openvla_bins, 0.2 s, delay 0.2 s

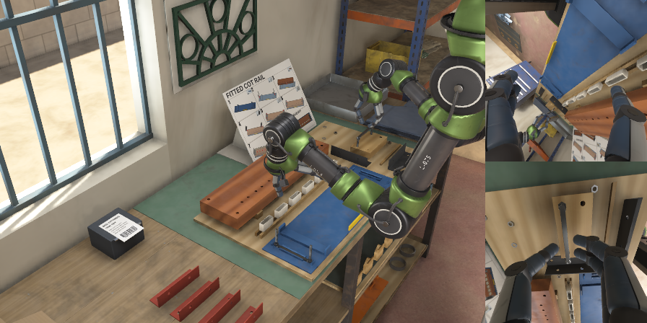R 467 -150 1914, 2 84 53, 78 32 -53, 22, tips 0 -20 146, 12 19 147, -12 19 147. L 174 67 1478, 58 55 60, -81 35 47, 126, tips 0 79 143, 12 -78 144, -12 -78 145. Base. Camera 1033, -2 -84 -54

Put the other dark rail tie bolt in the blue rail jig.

128 128 128 128 128 128 45 128 128 128 128 128 128 128 128 128 129 119 136 156 135 80 255 128 128 128 128 128 128 128 128 128 128 128 128
